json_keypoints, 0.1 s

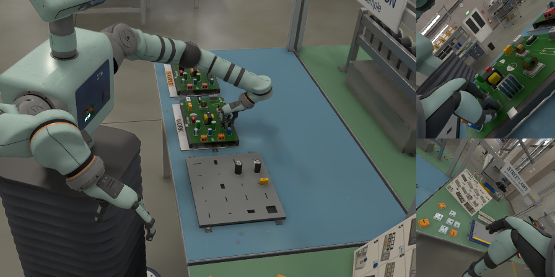R 366 -434 423, 0 0 -100, 100 0 0, 81, tips 13 -10 103, 18 89 104, 3 90 105. L 353 472 33, -11 -1 -99, 89 43 -11, 6, tips 13 -25 104, 13 -51 105, 5 -37 55. Base. Camera 635 -942 1040, -19 78 -60, 96 27 4
{"right": {"points": [365.7, -433.9, 542.6, 315.5, -433.9, 422.6, 416.1, -433.9, 422.6], "thumb": [12.6, -10.3, 103.3], "index": [17.8, 89.0, 104.3], "middle": [3.4, 89.6, 105.3]}, "left": {"points": [366.5, 473.1, 152.6, 364.5, 477.6, 32.0, 341.3, 466.4, 34.7], "thumb": [12.9, -25.4, 104.3], "index": [13.0, -51.0, 105.5], "middle": [5.3, -36.9, 54.7]}, "base": [0.0, 0.0, 0.000]}

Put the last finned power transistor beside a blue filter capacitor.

{"right": {"points": [365.8, -434.4, 542.3, 315.5, -434.2, 422.3, 416.1, -434.2, 422.3]}, "left": {"points": [366.5, 471.1, 151.2, 361.8, 476.1, 31.0, 343.9, 467.4, 32.9], "thumb": [13.2, -31.5, 102.9], "index": [14.2, -45.7, 104.1], "middle": [5.2, -36.8, 55.2]}, "base": [0.0, -0.2, 0.000]}
